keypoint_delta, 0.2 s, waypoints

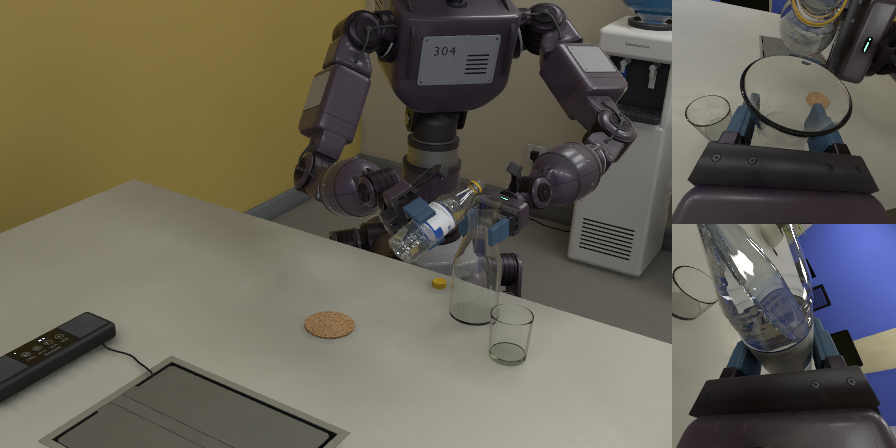R 186 684 1501, 48 10 -87, -33 -90 -29, 57. L 295 723 1585, -69 17 -70, -71 0 70, 61. Camera 918, 1 41 91, 100 -2 0

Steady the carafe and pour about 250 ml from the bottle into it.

R498492500491495492506497504 L501501501505500494494500505
